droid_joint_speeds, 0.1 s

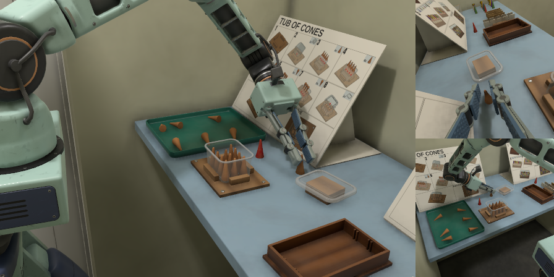R joints -31 67 -3 67 -45 80 -42, 583 80 46, 6 -81 -58, -100 -7 0, 22. Torso joints 345. Camera 128 -667 476, 28 86 -42, 95 -31 0

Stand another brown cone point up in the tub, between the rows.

[0.48, -0.62, 0.32, 0.60, 0.31, -0.73, -0.26, 0.84, 0.000]
